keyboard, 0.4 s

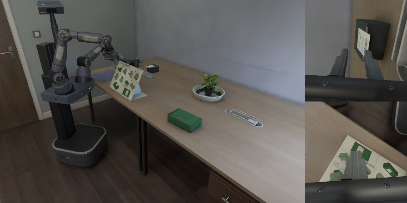R -316 507 1577, 15 99 3, -96 14 26, 0. L -117 722 2363, 81 25 53, -21 97 -14, 29. Base. Camera 848, 0 46 89, 100 0 0

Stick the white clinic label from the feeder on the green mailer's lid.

L> d41 f39 w42 q2
